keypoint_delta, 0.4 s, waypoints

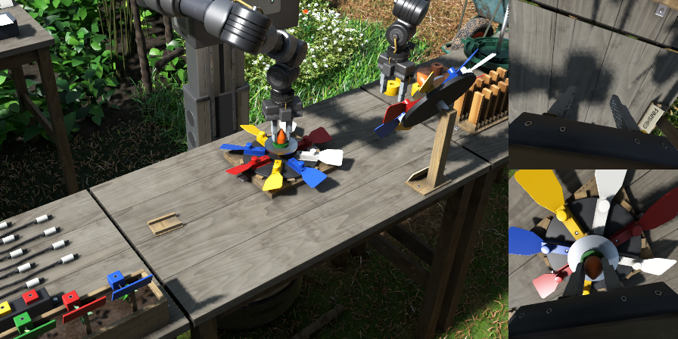R 81 1018 1552, 0 100 0, 97 0 25, 31. L 439 974 1734, 0 100 0, 61 -1 -79, 64. Base. Camera 1119, 0 59 81, 100 0 0

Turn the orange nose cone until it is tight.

R499505500529500516472500484 L500500500 B500500500
